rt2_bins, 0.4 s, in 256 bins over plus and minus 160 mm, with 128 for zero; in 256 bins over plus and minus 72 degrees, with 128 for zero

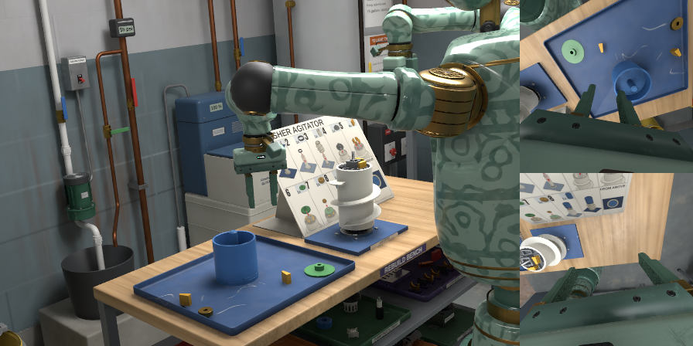R 426 -331 317, 0 0 -100, 0 -100 0, 110. L 491 217 179, 1 0 -100, 67 74 1, 39. Base. Camera -400 1300 613, 62 -75 -25, -78 -62 -8

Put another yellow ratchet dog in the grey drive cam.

0 128 128 128 128 128 128 0 146 195 98 128 128 109 165 128 128 128
